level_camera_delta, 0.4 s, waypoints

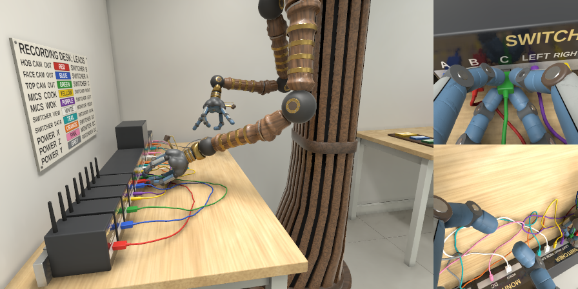R -34 272 1416, -13 88 -45, -65 -42 -64, 33, tips 0 -27 163, 144 0 159, 0 26 163, -146 0 158. L -300 389 1010, -91 39 -16, -37 -58 73, 20, tips 0 20 179, 17 2 178, -1 -20 179, -19 0 179. Base. Camera 436, -1 25 97, 100 3 0

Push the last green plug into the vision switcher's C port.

R500500500t500500500i503500498m500500500r500500500 L498503500501500493485t500496498i496499498m500506497r505500497
